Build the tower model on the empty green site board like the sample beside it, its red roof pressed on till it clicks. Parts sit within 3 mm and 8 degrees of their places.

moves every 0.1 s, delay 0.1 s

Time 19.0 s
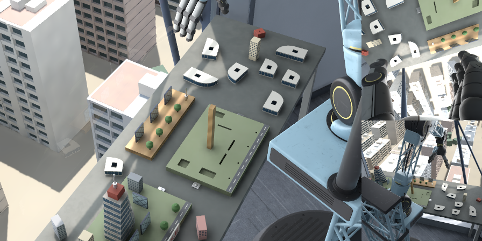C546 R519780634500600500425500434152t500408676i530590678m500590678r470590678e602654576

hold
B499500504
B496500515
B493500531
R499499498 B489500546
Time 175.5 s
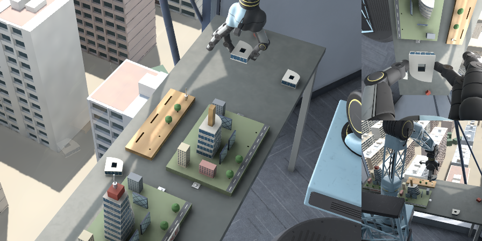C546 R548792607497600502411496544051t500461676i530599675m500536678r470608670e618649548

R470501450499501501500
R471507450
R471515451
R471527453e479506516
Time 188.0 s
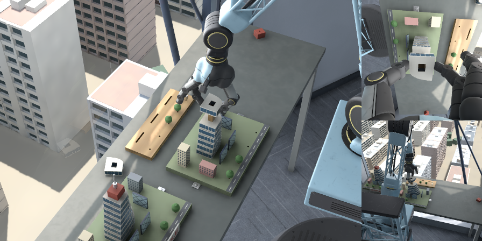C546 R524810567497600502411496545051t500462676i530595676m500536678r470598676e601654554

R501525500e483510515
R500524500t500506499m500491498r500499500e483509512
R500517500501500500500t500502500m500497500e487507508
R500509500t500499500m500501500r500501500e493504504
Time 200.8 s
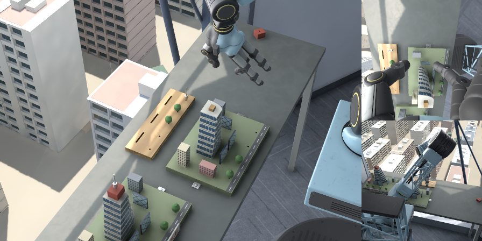C546 R538803607511598517588498453051t500461676i530623658m500535678r470623658e629676602

R519500554500516500500t500500501i500503498m500502501r500503498e517508509
R519501554499525501500
R519500555498531501500
R519500555498533502500
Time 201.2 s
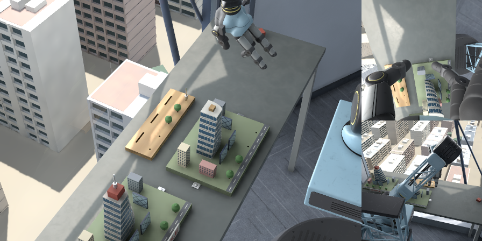C546 R546803629514598512577497436048t500462676i530625657m500534678r470625656e637680607

R519500555499534502500m500501500e509511510
R520500555499534502500e509513511
R520500554499534502500e508513511
R520501554500534503500e506513511
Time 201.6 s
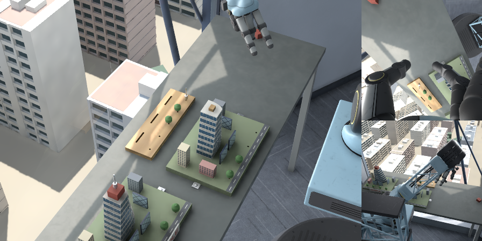C546 R554803651514599502539496408050t500462676i530625657m500535678r470625657e641685611

R520502554501534503500e506513511
R520508554501534503500e504516514
R520522554501534503500e502523518
R520538554501534503500e501530523
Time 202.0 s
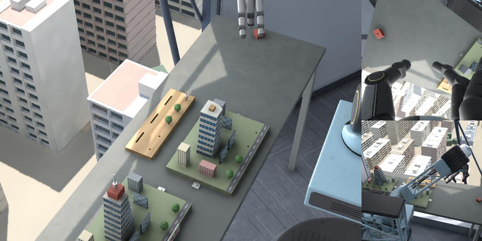C546 R562804673509599495491496401050t500462676i530625657m500535678r470625657e643691616

R521549553502534503500e500535525
R520555553502534503500e499539526
R519558552503534502500e498542525
R519558553503533502500
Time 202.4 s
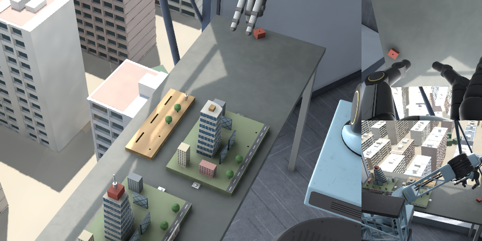C546 R570822695502600493445495417050t500462676i530625657m500535678r470625657e643705626

R519555550504532502500
R517550545504529502500
R512536532504521501500
R506521518503512501500
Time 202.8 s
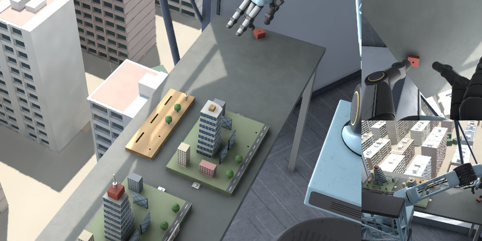C546 R578844716497600495414495450050t500462676i530625657m500535678r470625657e641723636

R502508507
R500502501501501500500
R499500500
hold
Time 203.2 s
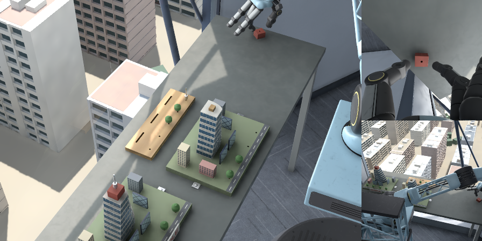C546 R580850721496600498409495460050t500462676i530625657m500535678r470625657e640728638

hold
hold
R500500500500499500500
R499501500500498500500
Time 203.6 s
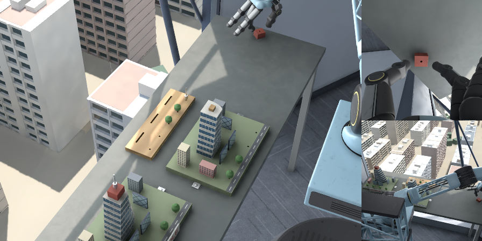C546 R579850721496600498409495459050t500462676i530625657m500535678r470625657e640727638

R499505500
R499510500
R500514500
R501516500t500503500m500498500
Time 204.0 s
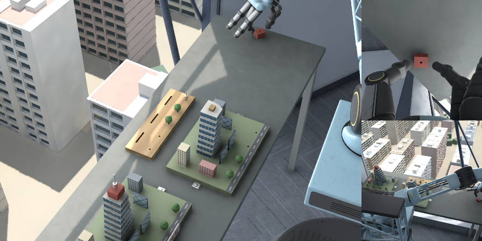C546 R579852721496600498409495458050t500462676i530625657m500535678r470625657e639729638

R501513499t500506500m500495500
R500507499t500509500m500491500
R499502500t500511499m500489500
Rt500502500m500499500
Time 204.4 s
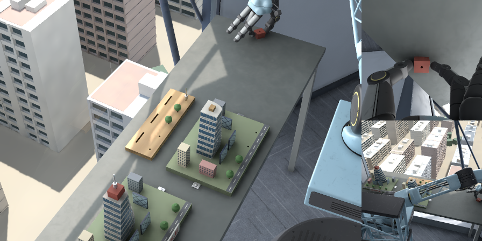C546 R579857721496600498409495458038t500468676i530625657m500529678r470625657e639732639

R500500500t500505499i500498501m500495499r500499501
Rt500507498i500495505m500490497r500495504
Rt500508497i500493506m500487496r500491508
Ri500492506
R499497497t500508498i500492506m500488496r500492506
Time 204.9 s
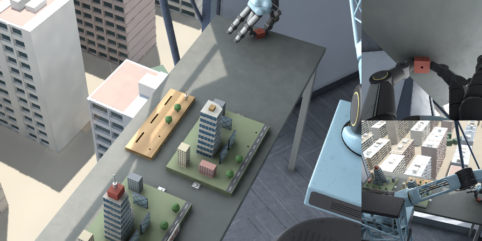C546 R579857721496600498409495458031t500472676i530620661m500526678r470620661e639732639

R498492493i500492506r500492506e505493497
R494479482i500492505r500492506
R488464466i500492505r500492505
R483450454i500492505r500497502
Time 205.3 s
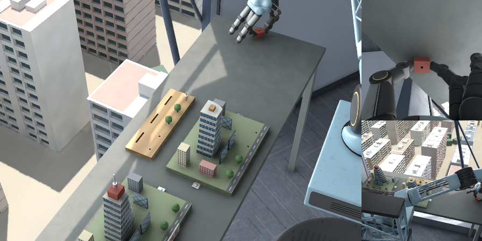C546 R578854718496600498409495458031t500472676i530610668m500526678r470611668e640728638

R481443447i500492505
R481442446i500492504r500498501e504443468
R480441445499499500500
R480441445499497500500
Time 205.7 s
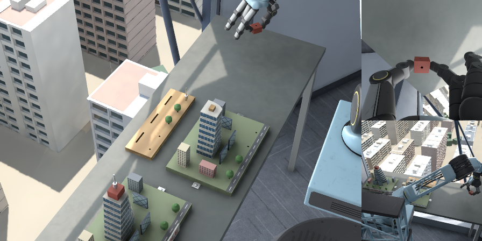C546 R571832698496600499409496458031t500472676i530600674m500526678r470607671e641704626

R480441445498495500500i500496501r500497501
R480442445498493500500e503457461
R480441446498492500500r500497502e503460460
R480442446499492500500r500495502e502463459
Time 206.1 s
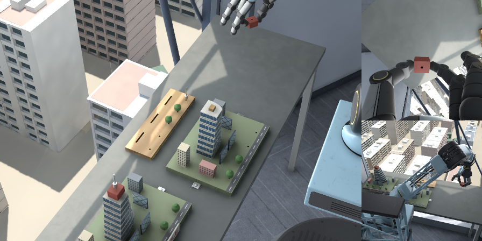C546 R563809675496600499412496452031t500472676i530595676m500526678r470602673e642683610

R479445445499491500500e500465458
R480456445498491500500r500498501
R480471445498491500500r500497501
R480485446498491500500
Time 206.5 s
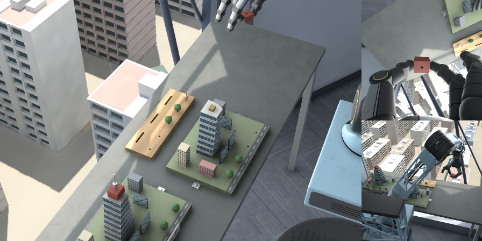C546 R555788653496600499419496442031t500472676i530594676m500526678r470597675e642668592

R479494446499491500500
R479498446499491501500e494488481
R479500445499491501500e494490483
R481500446499492500500e493490483
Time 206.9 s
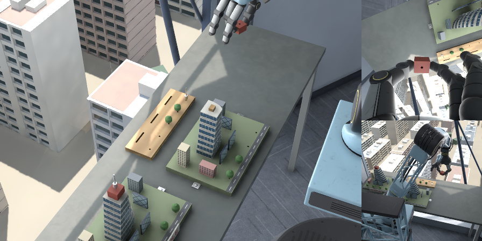C546 R547784631496600498427496432031t500472676i530594676m500526678r470594676e638661581

R480500445499492500500
R480499445499491500500
R480499446499491500500
R480499446499491500500
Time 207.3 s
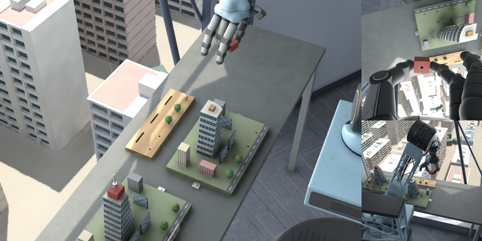C546 R539784606497600497437496423031t500472676i530594676m500526678r470594676e633656571

R480500446499491501500e490495488
R481500446499491501500e490496490
R481501446499492500500e487497492
R481509450499492500500
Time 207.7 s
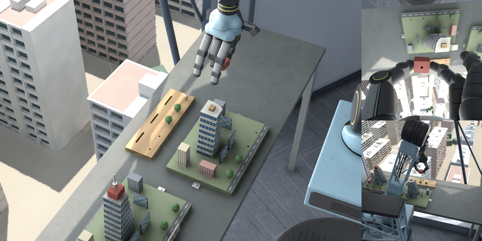C546 R532784586497600497445495416031t500472676i530594676m500526678r470594676e630654567

R484521456499493500500
R489534470499495501500
R494544484
R498541495
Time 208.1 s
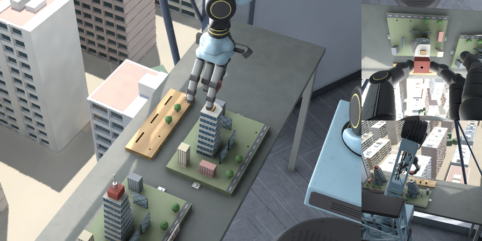C546 R525792568498600496454495412031t500472676i530594676m500526678r470594676e621655568

R500528499
R501513500
R501505500
hold
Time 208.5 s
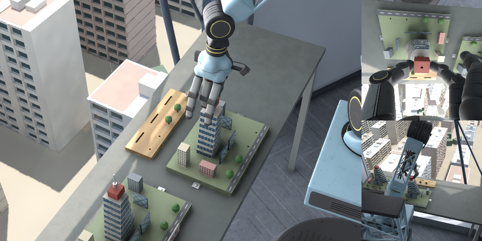C546 R525804567497600495454494411031t500472676i530594676m500526678r470594676e614659575

hold
hold
R500500500501499499500
R501501501
R501503501501499499500
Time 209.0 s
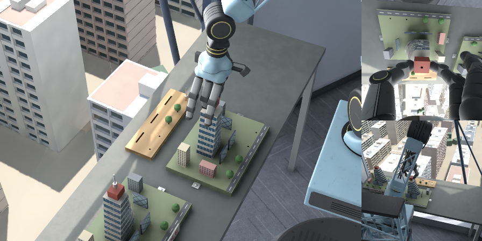C546 R525804567497600496454495411031t500472676i530594676m500526678r470594676e614659575

R501505501
R500506500
R500506499
R500504500
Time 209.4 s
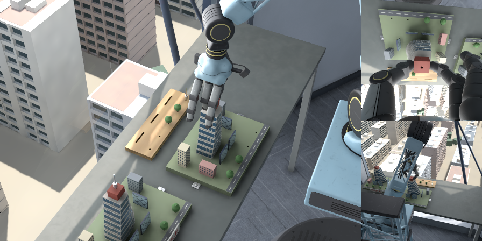C546 R525806567498600497455496411031t500472676i530594676m500526678r470594676e612660576

R500502500
hold
hold
hold
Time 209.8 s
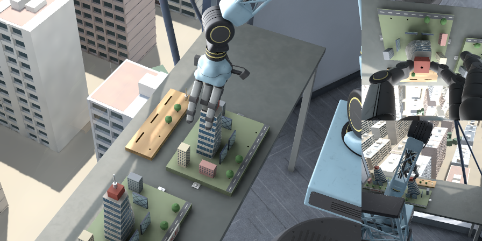C546 R525807567498600497455496411031t500472676i530594676m500526678r470594676e611660576

R500501500t500516495i500505498m500477492r500505498
R500502500t500526490i500506498m500462483r500506497
R500505500t500532486i500503499m500454476r500503499
R500507500i500499501r500499500
R500509500i500497502m500454475r500497501
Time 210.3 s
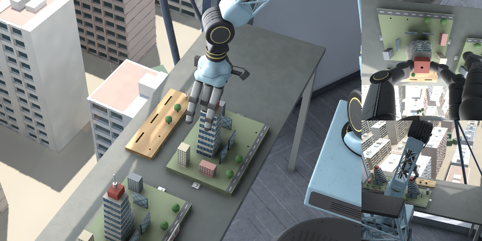C546 R525809567498600497455496411029t500473675i530599674m500525677r470599674e610661577

R500511500i500497501r500497501
R500514500m500454476r500498501
R500514500
R500515500
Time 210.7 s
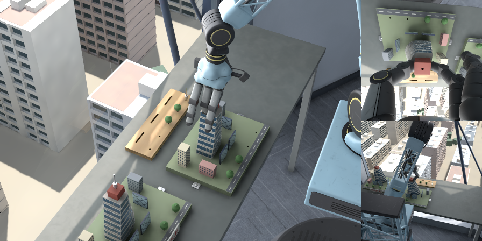C546 R525810567498600497455497411028t500475674i530595676m500526677r470596675e609661577

R500515499
R500515499
hold
R500514499
R500512499
R500508499e499506510
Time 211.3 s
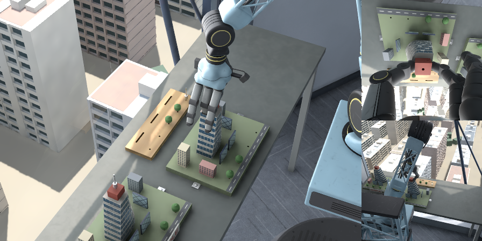C546 R525810568498600498455497411028t500476674i530595676m500527677r470595676e609661577

R500504499e501504508
R500502499
R500501499
hold
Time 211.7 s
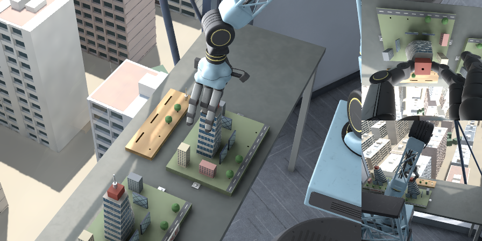C546 R525810567498600497455497411029t500475674i530595676m500527677r470595676e610662578

hold
Rt500525490i500498501m500459481r500498501
Rt500520493i500496502m500467487r500496502
R500501499t500514496i500494503m500475492r500495502
R500500499t500509498i500496502m500483495
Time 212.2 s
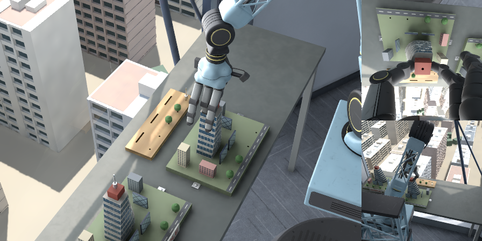C546 R525810567498600497455496411029t500474674i530593677m500527678r470593677e610661578

R500499500t500506499i500499500m500488497r500499500
R500498500t500505499i500502499m500491498r500502499
R500498500t500504499i500505498m500493498r500505498
R500498500t500504499i500509496m500494499r500509496
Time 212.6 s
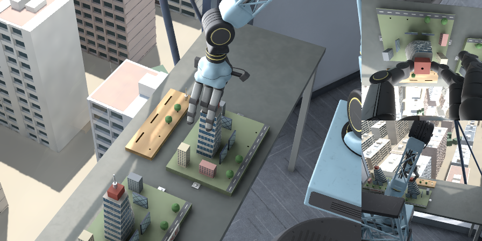C546 R525809567498600497455496411031t500473675i530591677m500527678r470591677e610661578

Rt500503499i500511495m500495499r500511495
R500499500i500512494r500512494
Ri500511494m500495499r500511494
Rt500502500i500509494m500496499r500510494
